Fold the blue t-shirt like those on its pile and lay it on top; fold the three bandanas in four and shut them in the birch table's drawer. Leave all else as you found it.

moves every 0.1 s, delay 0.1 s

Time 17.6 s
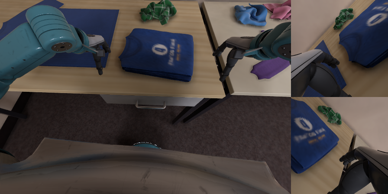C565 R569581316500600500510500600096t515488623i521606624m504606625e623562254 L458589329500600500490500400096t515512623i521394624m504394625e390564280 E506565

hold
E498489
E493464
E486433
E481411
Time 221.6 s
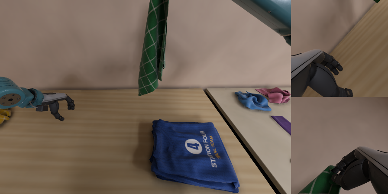C540 R515490372481553582488415552000t518541623i523556625m504556624e586519291 L411597332500600500489500401050t515485625i521420626m504421625e370557246 E500540

hold
hold
hold
hold
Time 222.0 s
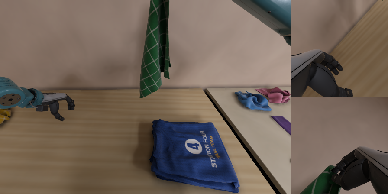C540 R515490372481553582488415552000t518541623i523556625m504556624e586519291 L411597332500600500489500401050t515485625i521420626m504421625e370558246 E500540

hold
B498503500
B495510500
B490519501
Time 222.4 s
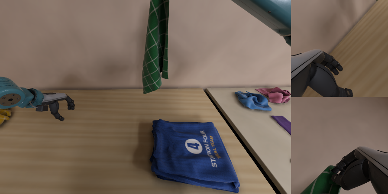C540 R515490372481553582488415552000t518541623i523556625m504556624e585519291 L410597332500600500489500401050t515485625i521420626m504421625e369557246 E500540

B486528501
B481535501
B477542501
B474548502
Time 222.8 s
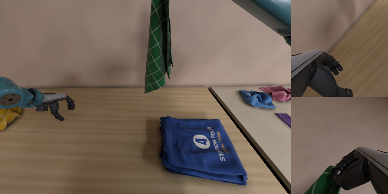C540 R515490372481553582488415552000t518541623i523556625m504556624e586519291 L410597332500600500489500401050t515485625i521420626m504421625e369557246 E500540

B472554502
B470557502
B469559502
B469560502
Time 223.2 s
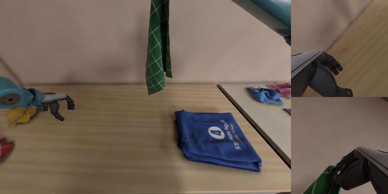C540 R515490372481553582488415552000t518541623i523556625m504556624e586519291 L411597332500600500489500401050t515485625i521420626m504421625e370557246 E500540

B469560502
B469558502
B471554502
B473550502
